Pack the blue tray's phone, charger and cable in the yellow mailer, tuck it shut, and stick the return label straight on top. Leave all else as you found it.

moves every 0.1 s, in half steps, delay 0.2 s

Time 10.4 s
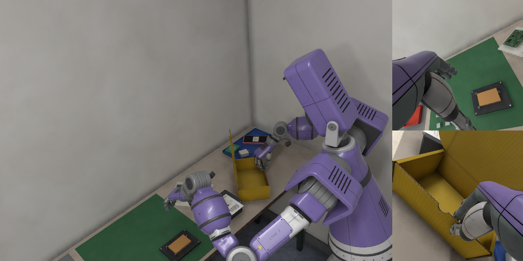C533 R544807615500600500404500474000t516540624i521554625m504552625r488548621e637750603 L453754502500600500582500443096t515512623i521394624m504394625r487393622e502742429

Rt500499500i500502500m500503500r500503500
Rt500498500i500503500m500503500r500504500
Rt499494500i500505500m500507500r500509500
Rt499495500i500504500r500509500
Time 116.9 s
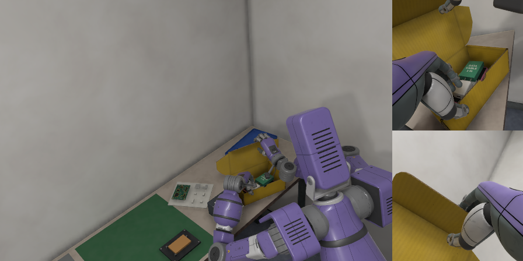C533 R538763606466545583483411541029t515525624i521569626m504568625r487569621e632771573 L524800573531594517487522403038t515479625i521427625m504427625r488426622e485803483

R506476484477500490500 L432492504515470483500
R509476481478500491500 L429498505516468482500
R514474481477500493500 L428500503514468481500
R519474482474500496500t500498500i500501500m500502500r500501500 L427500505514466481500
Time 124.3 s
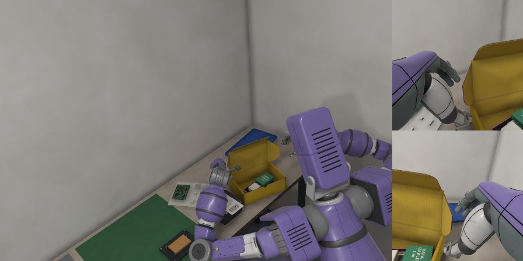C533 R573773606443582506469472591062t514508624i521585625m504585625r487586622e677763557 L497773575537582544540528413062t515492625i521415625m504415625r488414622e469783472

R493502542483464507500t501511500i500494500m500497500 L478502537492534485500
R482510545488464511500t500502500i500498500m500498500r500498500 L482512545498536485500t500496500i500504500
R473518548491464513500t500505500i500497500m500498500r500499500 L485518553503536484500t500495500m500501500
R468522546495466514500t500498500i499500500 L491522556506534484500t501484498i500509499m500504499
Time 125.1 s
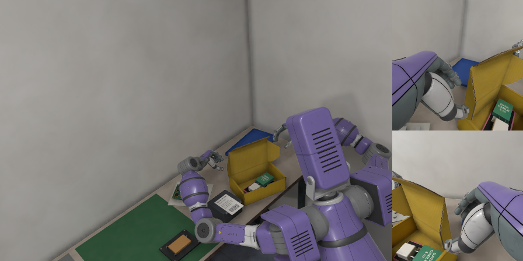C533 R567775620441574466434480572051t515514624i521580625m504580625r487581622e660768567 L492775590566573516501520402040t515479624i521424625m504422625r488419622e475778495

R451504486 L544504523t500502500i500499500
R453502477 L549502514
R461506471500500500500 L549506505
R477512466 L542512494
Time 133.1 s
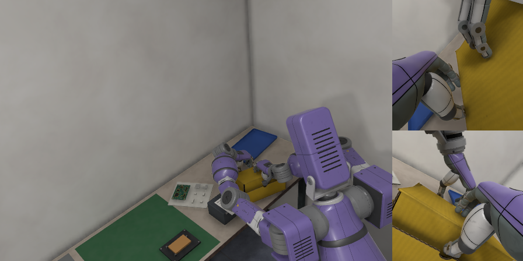C533 R537798587486593535465463586061t514509625i521584625m504585625r487585622e624760575 L522805613506598516414514451037t514479625i521428626m504427625r488427622e503771525

R502500501498502499500t501499500i500503500m500504500r500506500
R501498498496502499500t501494500i500508500m500507500r500510500
R503498497493500499500t501493500i500508500m500507500r500509500 Li499499500
R504496495490500496500i500506500 Lt507497499
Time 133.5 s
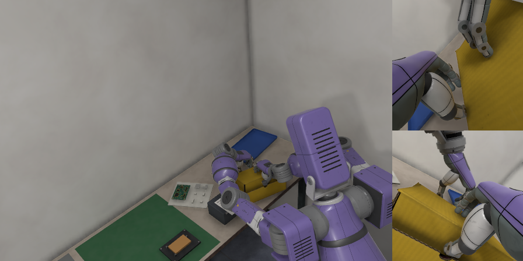C533 R537798587487593534465464586062t514508624i521584625m504585625r487584622e624760575 L522805613506598516414514451036t516479625i522428626m504427625r488427622e503771525

R504496495488500495500t502499500i500502500m500501500 L501504498
R504494493487500494500t502495500i500506500m500505500r500506500
R504494493484500494500t501493500i500507500m500507500r500507500 L500500500t502499500
R505496491481500494500t500495500e497486500 L500492500501498498500t501500500
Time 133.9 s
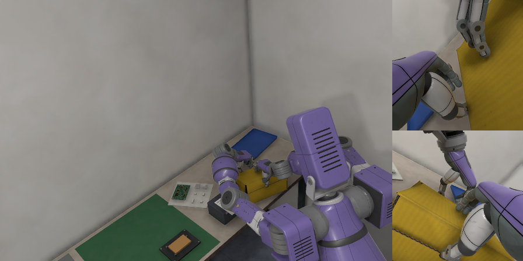C533 R538797586489596527464471589074t515502624i521591625m504590625r487591622e624759575 L522805613506599516414514450034t520477624i521428626m504427625r488427622e503772524

R504500490480500493500t499500500i500501500m500502500r500501500 L499480502503494500500t499504501i500497500m500498501r500497500
R504506490480500493500t500499500i500502500m500503500r500503500 L496466499506488500500t498507501i500495500m500495501r500495500
R504512490483500493500i500502500 L491456492508482497500t497508500m500496500e460508473
R504520490485500492500i500502500m500501501 L485458481510474495500t496504500
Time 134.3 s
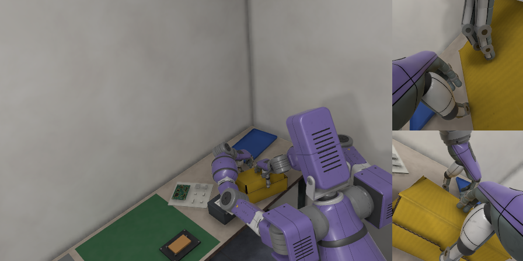C533 R539797584494599515464484592087t515496624i521597625m504598625r487597622e624757575 L522803613506598517416514448037t520478624i521426626m504426625r488426622e502772524

R502524491488500495500 L480464472512470495500
R502526494m500498501 L476476463515468495500t498500500
R503524497i500499500 L473486455517464493500t499500500
R501520498498500499500m500496501 L473492449517464493500
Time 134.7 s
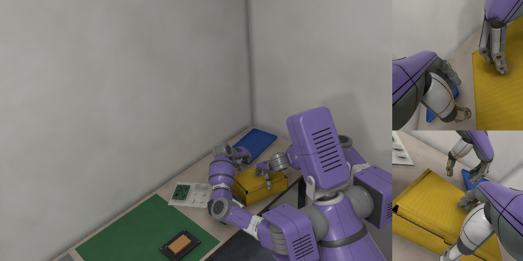C533 R539800582497600506463494593092t515494624i521600625m504602625r487600622e623758575 L519795609505596526427521435046t516484624i521423626m504423625r488422622e492776516

Rm500495501 L474492448515464495500
R501506498 L474492451515464495500
R501498498m501494501 L476494452514464493500
R503486503498498499500 L474494451514466493500
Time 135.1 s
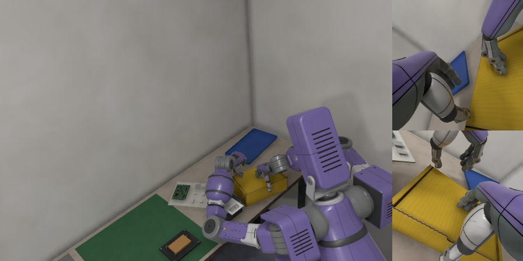C533 R540802582498600506463494593092t515495624i521599625m504602625r487600622e623759575 L513792599500593537446531422046t515484624i521423626m504423625r488422622e482784500

R505474507498496499500t500504500i500497500m500496500r500498500 L474492451515464495500
R512466516498488499500t500509500i500491500m500496499r500493500 L476494452515464495500
R520468526498480499500t500513500i500487500m500491499r500488500 L480496453515464495500
R528478538498472499500t499513500i500487500m500488500r500488500 L492498458515464495500
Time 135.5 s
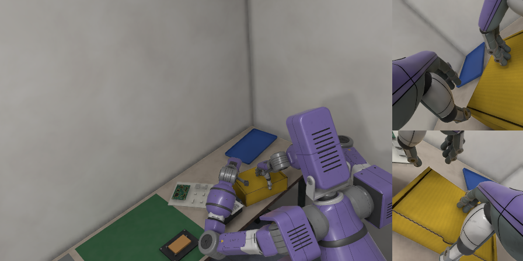C533 R540798582498600505461495592086t515497624i521597625m504596626r487599622e624758575 L507791590493588547469542415046t515484624i521423626m504423625r488422622e477790487

R534484546498468499500t500513500i500487500m500488500r500488500e569488497 L502500462515464495500
R537488551498464499500t500512500i500487500m500488500r500488500e572490494 L513502464515464495500
R539488553498462499500t500511500i500488500m500488500r500488500e565496490 L522504466515464495500
R539490553497462500500t500508500i500495500m500490500r500494500e555498489 L525504469514464496500
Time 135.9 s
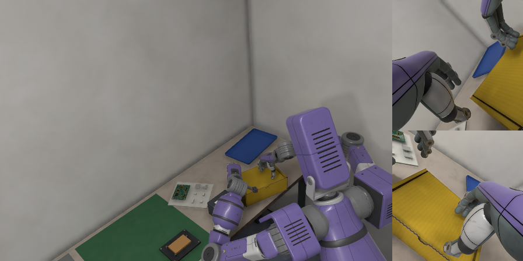C533 R545794589499600504446496584059t515510624i521583625m504585625r487585622e635755575 L505790582485584553490551415046t515484624i521423626m504423625r488422622e479798478

R540490554498460499500t500502500i500497500m500495500r500495500e550496488 L528506468514462496500
R540492551498462499500t500502500m500497500r500497500 L529508470514462496500
R537488551498462499500t500506499i500495499 L529504470515464495500
R534494546498466499500t499500500i500499500 L529508470514464493500
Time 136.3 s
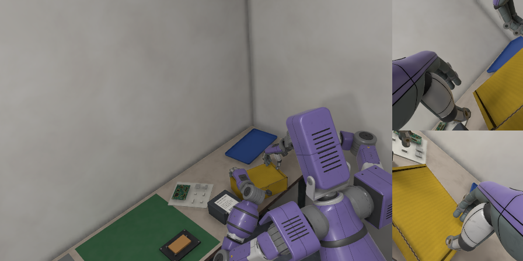C533 R554792601499600502423498564037t515521624i521572625m504572625r487574622e647754573 L510791575472578556516562423046t515484624i521423626m504423625r488422622e488809477

R530492542498470499500t500506499i500497499m500498499 L529506470514464496500
R523496528498478499500t500498501i500502501m499500500 L527504473513468498500
R515496519500484500500 L523504477511472496500
R508498509501492498500m500501501 L516504485508478497500e536514513
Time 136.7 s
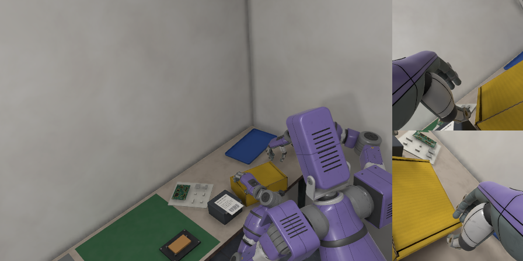C533 R561790610499600500411500545030t515525624i521569625m504570625r487572622e651755572 L515791568461573556536568437046t515484624i521423626m504423625r488422622e502818479

R502500504501496498500t500499500 L512502489504484498500
L505500494503492500500
hold
hold
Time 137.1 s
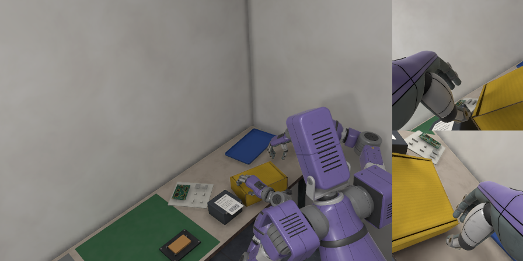C533 R562790612500600500408500540035t515522625i521571626m504571626r487572622e651755572 L518792565455571554545571446046t515484624i521423626m504423625r488422622e510821481

R500500500
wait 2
B499501500
B495507500
B489516500
B482524500
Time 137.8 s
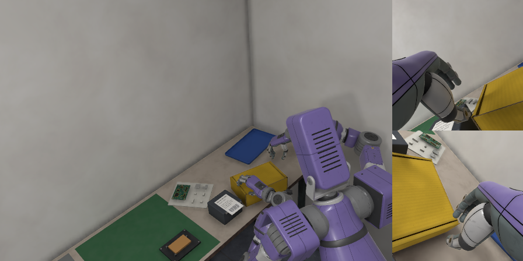C533 R562790612500600500408500539035t515522624i521572626m504571626r487572622e651755572 L518792565454571554546571447046t515484624i521423626m504423625r488422622e511821481

B478529500
B476531500
B478530500
B481526500
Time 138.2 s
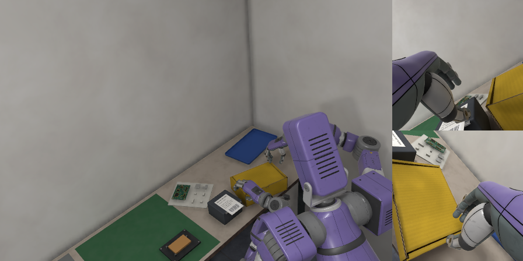C533 R557790603500600500408500539035t515522624i521572626m504571626r487572622e646755563 L513792556454571554546571447046t515484624i521423626m504423625r488422622e506821472

B486520500
B492510500
hold
hold
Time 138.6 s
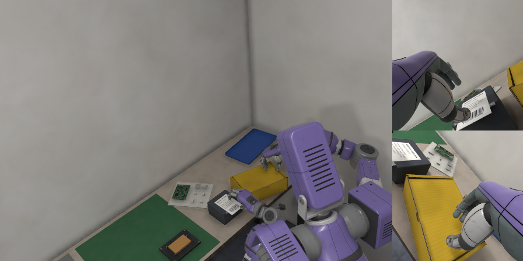C533 R550790590500600500408500539035t515522624i521572626m504571626r487572622e639755551 L506792543454570554546571447046t515484624i521423626m504423625r488422622e499821460

hold
hold
hold
hold
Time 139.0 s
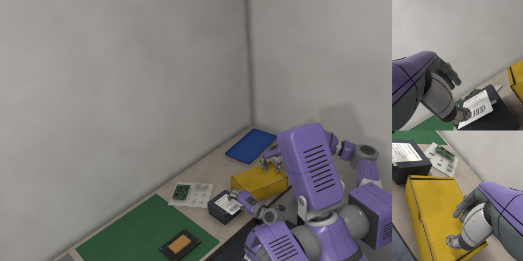C533 R550790590500600500408500540035t515522624i521572626m504571626r487572622e639755550 L506792543454571554546571446046t515484624i521423626m504423625r488422622e499821459

R502500501 Lt500499500i500501500r500501500
R503500505 L500506500t500498500r500503500
R508500512 L499514502t500493499i500504499m500502500
R514500523 L499526502t500499500i500501500m500500501
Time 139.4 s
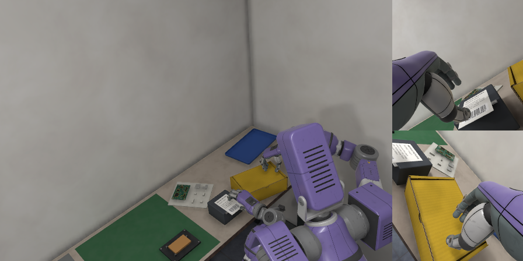C533 R550790590500600500408500539035t515522624i521572626m504571626r487572622e639755550 L506792543454571554546571447046t515484624i521423626m504423625r488423622e499821459

R521500534500498500500 L499534504t500494500i500504500m500502500
R525500544 L499542504t500501500i500501500m500502500
R530502551500498500500 L498542506t500496500i500502500r500505500
R532502552500498500500 L497536503t499499500i500502500m500502500r500503500
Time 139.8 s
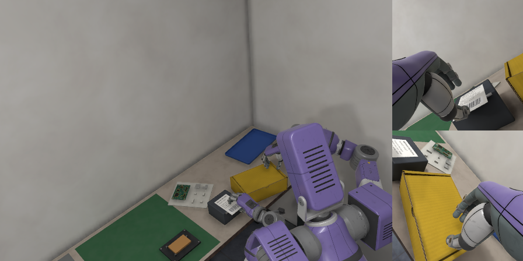C533 R553790595500600500408500539035t515522624i521572626m504571626r487572622e639755550 L506797544454570554546571447039t515479624i521426625m504424625r488425622e499822456

R533500553 L497526503t500496500i500504500m500505500r500505500e491500486
R530500548500498500500 L499516504t500496500i500505500m500505500r500504500
R524500540 L496506505t500494500i500507500m500507500r500505500
R517500529 L497502503t500496500i501504500m500505500r500505500
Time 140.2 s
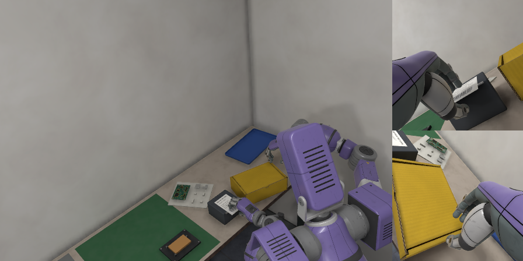C533 R560790606500600500407500538035t515522624i521572626m504571626r487572622e637756551 L505804544454570554546571447033t515476624i521429625m504428625r488430622e498823452

R511498518 L497500503t500496500i501505500m500505500r500505500
R506500508 Lt500497500i500505500m500505500r500505500
R502500504 L499500502t500496500m500505500
L499500502i500501500m500501500
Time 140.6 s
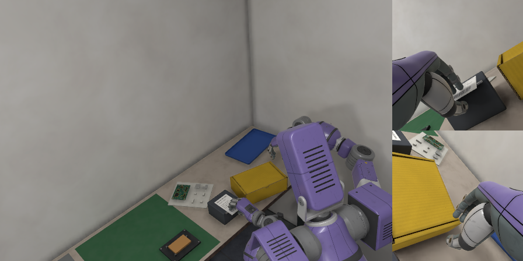C533 R563790611500600500407500537035t515522624i521572626m504571626r487572622e635756551 L505804545454571554546571447021t515471624i521436625m504435625r488436622e497823452

Lt500493498i500504499m500502499
Lt500499500i500501500m500501500
Lt500496499i500503499m500503499r500506500
Lt499502501i500500501m500501500r500503500
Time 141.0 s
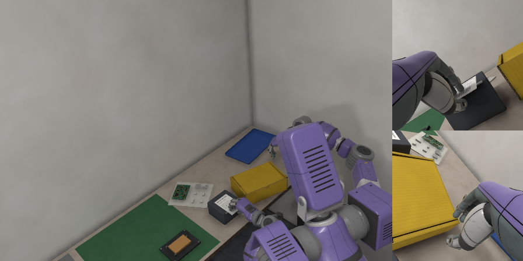C533 R563790612500600500407500537035t515522624i521572626m504571626r487572622e635756551 L505804545454571554546571447012t515466624i521440625m504438625r488438622e497823452

Lt500498500i500504500m500504500r500506500
L499500502t500498501r500506500
Lt500496500i500505500m500504500
Lt500501500i500505500m500499500r500504500
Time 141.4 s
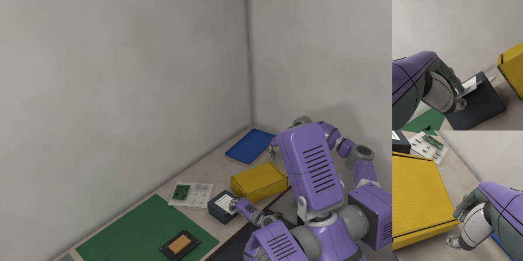C533 R563790611500600500407500537035t515522624i521572626m504571626r487572622e635756551 L505804545454571554546571447009t515465624i521442625m504441625r488443622e497823452

Lt500498499i500501500m500501500r500501499
Lt501492497i500502498m500502499r500502499
Lt501485496i500504498m500504499r500502499
Lt501484495i499506497m500504498
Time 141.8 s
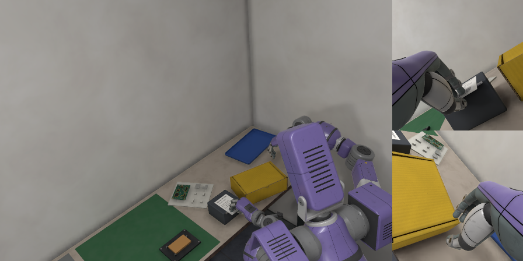C533 R563790611500600500407500537035t515522624i521572626m504571626r487572622e635756551 L504804546454570554546571447008t515467625i521445626m504442625r487447622e497823452

Lt501490498i499504499m500503499
L499504502498500499500t501492498i499506498m500504498r501504498
Lt501491497r501505498
Lt501489496i500508497m500505498
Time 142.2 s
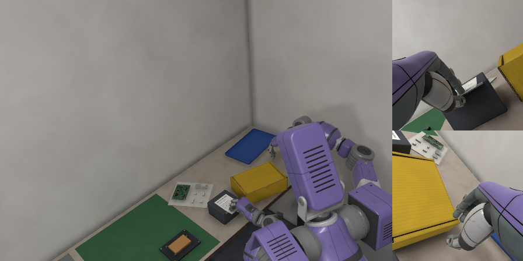C533 R563790611500600500407500537035t515522624i521572626m504571626r487572622e635756551 L505804545454570554546571447003t515461623i521445625m504443625r487446622e497823452

Lt502488496r500504498
L499504502
L497504503
L497504503498500499500
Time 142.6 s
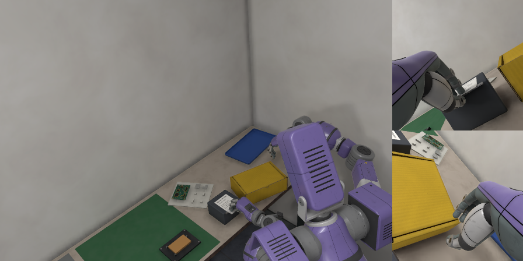C533 R563790611500600500407500537035t515522624i521572626m504571626r487572622e635756551 L505804545454570554545571446002t515461624i521445625m503443625r487446622e497823452

hold
hold
hold
L499504502
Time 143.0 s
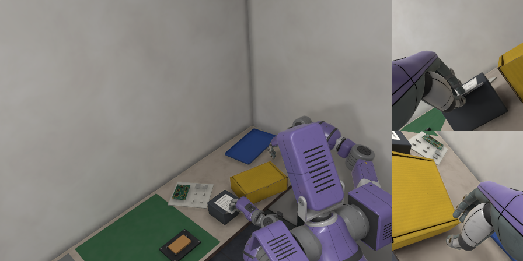C533 R563790611500600500407500537035t515522624i521572626m504571626r487572622e635756551 L504803546454570554545571446002t515461624i521446625m503444625r487447622e497823453

hold
hold
hold
L497500503
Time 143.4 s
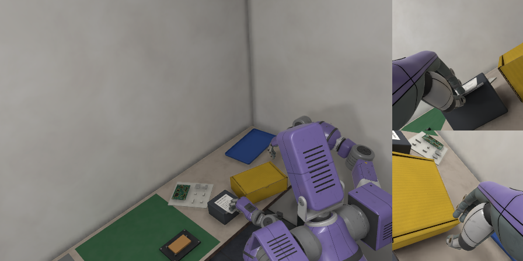C533 R563790611500600500407500537035t515522624i521572626m504571626r487572622e635756551 L504803546454570554545571446001t515461623i521446625m503444625r487447622e497823453

L496496505
L493488508
L491480511
L488470514
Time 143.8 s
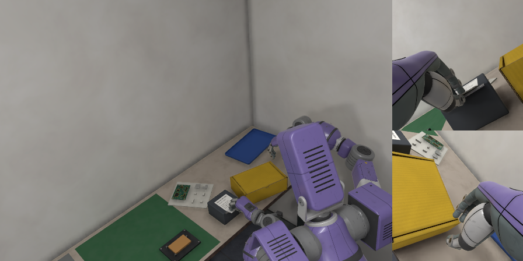C533 R563790611500600500407500537035t515522624i521572626m504571626r487572622e635756551 L504802546454571554545571446000t515459623i521446625m504445624r487448621e497823453

L485462517t500492497i499507497
L485454517
L484450518e490480542
L483446520i500508497r500500501
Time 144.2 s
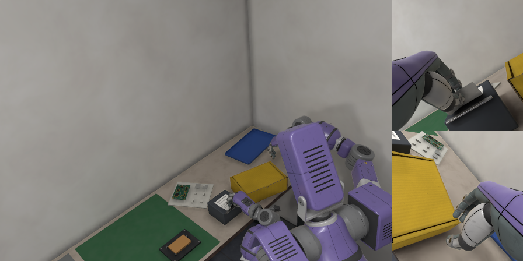C533 R563790612500600500407500537035t515522624i521572626m504571626r487572622e635756551 L502797548454571554546571446000t515458623i521447624m504446624r487449621e497821458

L483442522
L490444526500502500500
L502446534
L518456546500506500500i499507497r500501499e511472557
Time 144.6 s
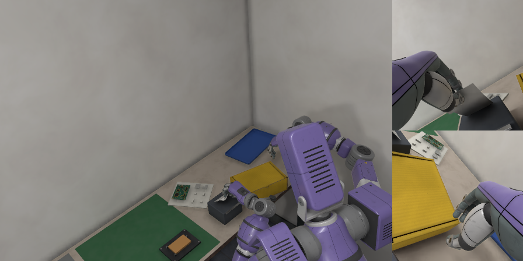C533 R563790611500600500407500537035t515522624i521572626m504571626r487572622e635756551 L498785553454571554546570446000t515458623i521447624m504445624r487450621e495817467

L538466557502510501500e519472557
L557478569502512501500e525472557
L571488576500514500500e518462558
L579494577500516500500e521462555
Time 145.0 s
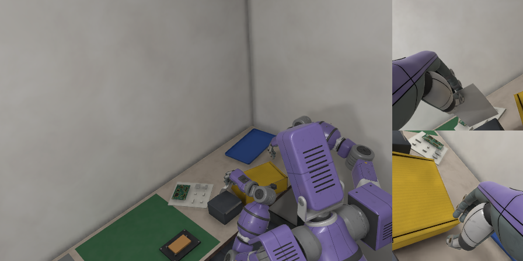C533 R563790611500600500407500537035t515522624i521572626m504571626r487572622e635756551 L503776563457571556543571444000t515458623i520447624m504445624r487451620e498811478

L577496576500516500500e534468549
L579496577501516498500e545472545
L579494577501516498500e544468544
L571496571501514498500e527460542
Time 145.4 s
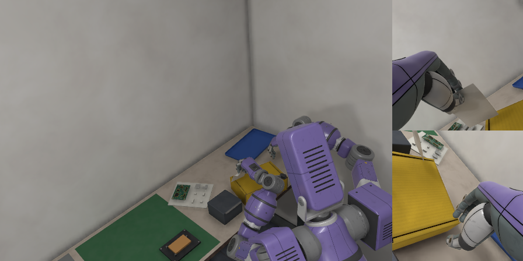C533 R563790611500600500407500537035t515522624i521572626m504571626r487572622e635756551 L519775579463571560537570439000t515458623i520447624m504445624r487451620e503804490

L560496558500512500500e508452539
L542498543500510500500e494454532
L526500528e490464520
L512500513501504498500e492480509
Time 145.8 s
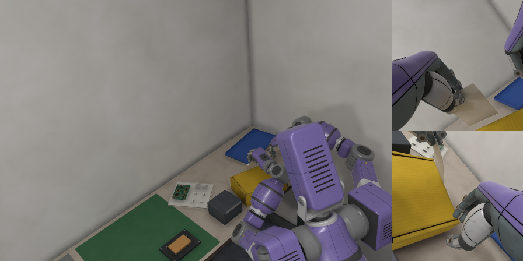C533 R563790612500600500407500537035t515522624i521571626m504571626r487572622e635756551 L533774593468571563531570436000t515458623i520447624m504445624r487451620e510796499

Le495492503
hold
hold
L500504500
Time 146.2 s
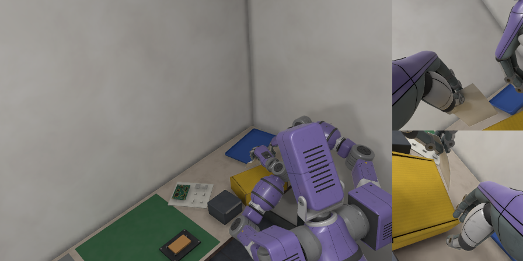C533 R563790611500600500407500537035t515522624i521572626m504571626r487572622e635756551 L536774595470571564530571436000t515458623i520447624m504445624r487451620e508791502

L501510498e492494501
L503520497500498500500e486490501
L504526495e489498498
L507534492
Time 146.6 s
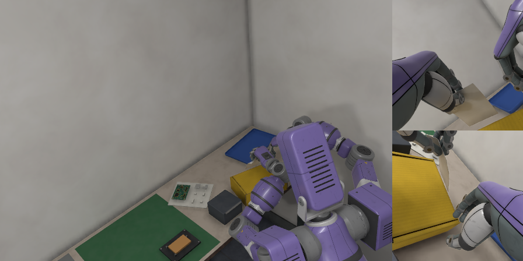C533 R563790611500600500407500537035t515522624i521572626m504571626r487572622e635756551 L536775595470571564530571436000t515458623i520447624m504445624r487451620e507791502

L506536490
L509534487
L508532485500498500500
L507532483t500492497
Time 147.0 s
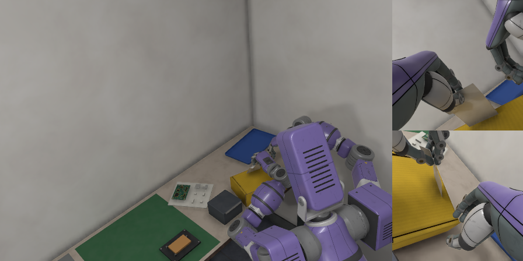C533 R563790611500600500407500537035t515522624i521572626m504571626r487572622e635756551 L537782594469571564531571437000t515459623i520447624m504445624r487451620e506792500

L507532480
L507534480497500500500
L506534481494500498500e495514488
L505536483493500496500
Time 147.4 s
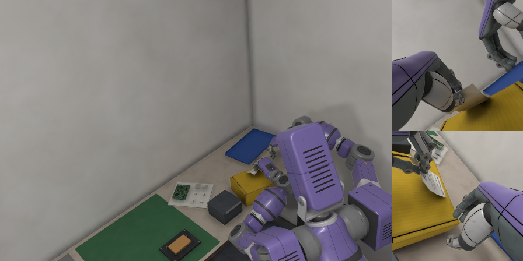C533 R563790612500600500407500537035t515522624i521572626m504571626r487572622e635756551 L539788590469571564531571437000t514458623i520448624m504445624r487451620e507797497

L503532484493500496500
L503528487493500496500
L504524490493500496500
L502516494
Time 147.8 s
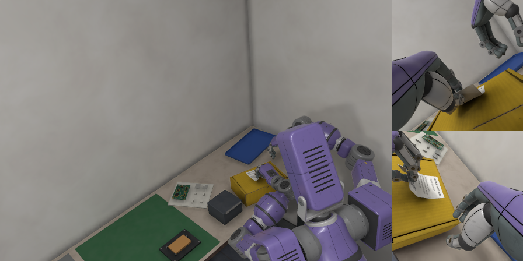C533 R563790612500600500407500537035t515522624i521572626m504571626r487572622e635756551 L540795586470574560533567433000t514458623i520448624m504445624r487451620e506800495

L501510496t500494498i500505498
L500508497497500500500t500498500i500502500m500501500
Lt500501500i500499500m500499500
Lt500501500m500498500r500500499
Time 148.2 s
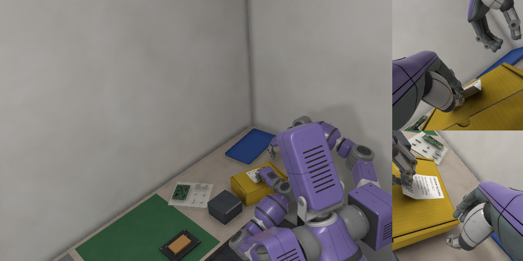C533 R563790611500600500407500537035t515522624i521572626m504571626r487572622e635756551 L540798585471576558534565432000t514459623i520448624m504445624r487449621e506802494

Lt500501500i500498500m500497500r500499499
Lt500502500i500497500m500497500r500497500
Lt500504500i500496500m500496500r500496500
Lr500497500
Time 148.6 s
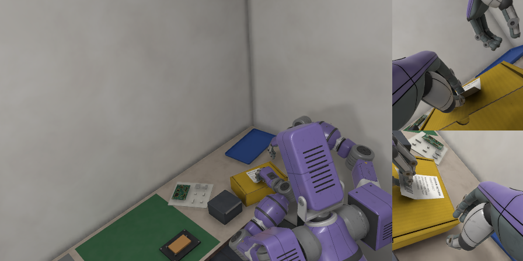C533 R563790611500600500407500537035t515522624i521572626m504571626r487572622e635756551 L540799585471577557534564431001t514461623i520446624m504443624r487449620e506802494

Lt500503499
Lt500502499
hold
Lt500501500
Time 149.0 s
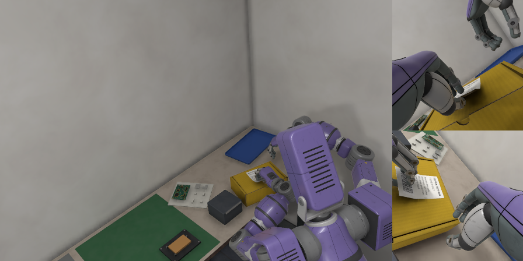C533 R563790611500600500407500537035t515522624i521572626m504571626r487572622e635756551 L540799585471577557534564431008t514464623i520443624m504440624r487445620e507802494

hold
hold
R494502498500496500500 L503498497498500499500t500500501
R487502497500490500500 L504496493495500496500
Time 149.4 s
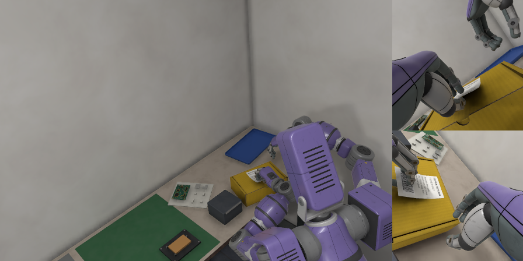C533 R563790612500600500407500537035t515522624i521572626m504571626r487572622e635756551 L540799585471577557534564431009t514465622i520442624m504440624r487445620e507802494

R473504495500482500500 L506492487490500494500
R463506494500476500500 L506488484485500492500t500501501i500498501r500494501
R453508490500470500500 L502480483481500491500t500502501i500497501m500499501r500493501
R447510491500468500500 L492474485477502490500t501505501i500494501m500496501r500491501e497478516
